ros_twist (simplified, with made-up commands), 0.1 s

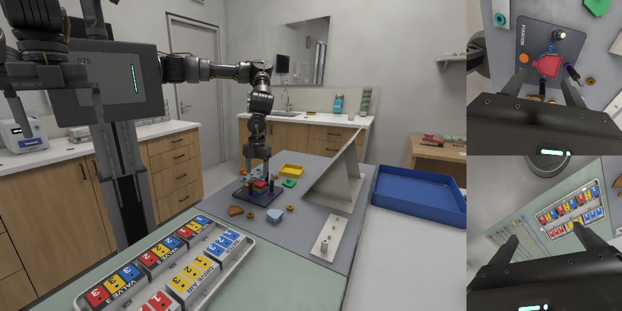R 459 -140 387, 0 0 -100, 0 100 0, 110. L 405 436 100, 1 0 -100, 96 28 1, 70. Camera 1003 -117 465, -76 55 -33, 60 80 -3

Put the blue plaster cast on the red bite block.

right_twist: {linear: {x: 0.000, y: 0.000, z: 0.000}, angular: {x: 0.00, y: 0.00, z: 0.00}}
right_gripper: {position: 0.110}
left_twist: {linear: {x: 0.042, y: -0.146, z: -0.014}, angular: {x: 0.00, y: 0.00, z: 0.00}}
left_gripper: {position: 0.070}
